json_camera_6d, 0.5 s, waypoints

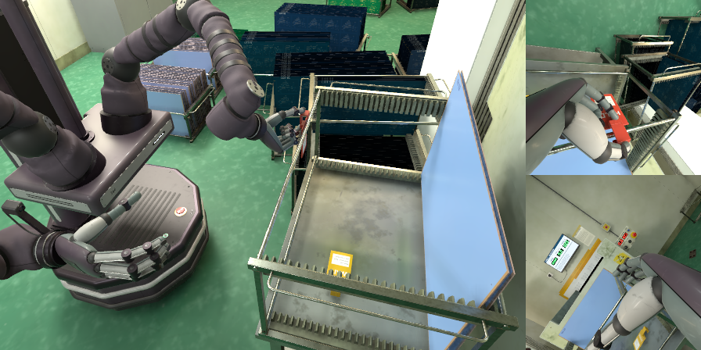R -198 75 582, 84 -46 29, 52 53 -67, 114, tips 15 -24 137, 21 109 141, 4 109 141, -13 110 136, -28 111 118. L 100 -147 932, 84 -39 37, 0 -68 -73, 26, tips 15 -9 140, 15 -64 141, 7 -36 71, -9 -34 63, -23 -34 56. Camera 1234, -6 -74 -67
{"right": {"position": [-0.198, 0.075, 0.582], "rotation": [-0.156, -0.714, -0.683, 0.524, 0.526, -0.669], "gripper": 0.114, "thumb": [0.015, -0.024, 0.137], "index": [0.021, 0.109, 0.141], "middle": [0.004, 0.109, 0.141], "ring": [-0.013, 0.110, 0.136], "little": [-0.028, 0.111, 0.118]}, "left": {"position": [0.100, -0.147, 0.932], "rotation": [-0.536, -0.620, 0.573, 0.002, -0.680, -0.734], "gripper": 0.026, "thumb": [0.015, -0.009, 0.140], "index": [0.015, -0.064, 0.141], "middle": [0.007, -0.036, 0.071], "ring": [-0.009, -0.034, 0.063], "little": [-0.023, -0.034, 0.056]}}

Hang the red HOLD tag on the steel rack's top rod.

{"right": {"position": [-0.198, 0.075, 0.582], "rotation": [-0.157, -0.714, -0.682, 0.525, 0.525, -0.670], "gripper": 0.114, "thumb": [0.015, -0.024, 0.137], "index": [0.021, 0.109, 0.141], "middle": [0.004, 0.109, 0.141], "ring": [-0.013, 0.110, 0.136], "little": [-0.028, 0.111, 0.118]}, "left": {"position": [0.108, -0.140, 0.935], "rotation": [-0.535, -0.620, 0.573, 0.002, -0.680, -0.734], "gripper": 0.010, "thumb": [0.015, -0.013, 0.140], "index": [0.016, -0.060, 0.140], "middle": [0.007, -0.036, 0.071], "ring": [-0.009, -0.034, 0.063], "little": [-0.023, -0.034, 0.056]}}
